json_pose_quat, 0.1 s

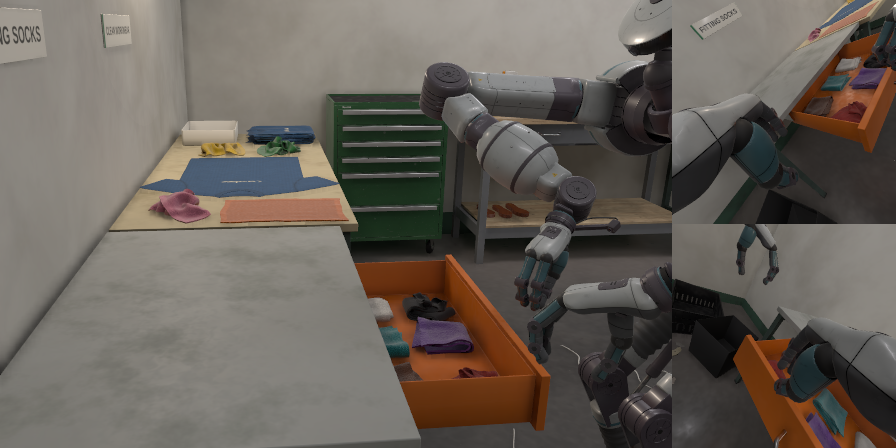R 463 166 843, 22 16 -96, 76 58 27, 18, tips 21 39 153, 30 78 155, 6 77 154. L 567 507 903, 17 -12 -98, -80 57 -20, 64, tips 21 -16 153, 30 -100 155, 6 -100 155. Base. Camera 1049 1321 1394, -13 -94 -30, -99 13 1
{"right": {"position": [0.463, 0.166, 0.843], "rotation": [0.062, 0.439, 0.888, 0.123], "gripper": 0.018, "thumb": [0.021, 0.039, 0.153], "index": [0.030, 0.078, 0.155], "middle": [0.006, 0.077, 0.154]}, "left": {"position": [0.567, 0.507, 0.903], "rotation": [0.047, -0.457, 0.883, -0.092], "gripper": 0.064, "thumb": [0.021, -0.016, 0.153], "index": [0.030, -0.100, 0.155], "middle": [0.006, -0.100, 0.155]}, "base": [0.000, 0.000, 0.000]}

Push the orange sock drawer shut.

{"right": {"position": [0.463, 0.166, 0.842], "rotation": [0.061, 0.439, 0.888, 0.123], "index": [0.030, 0.077, 0.155]}, "left": {"position": [0.568, 0.507, 0.902], "rotation": [0.046, -0.457, 0.883, -0.091]}}
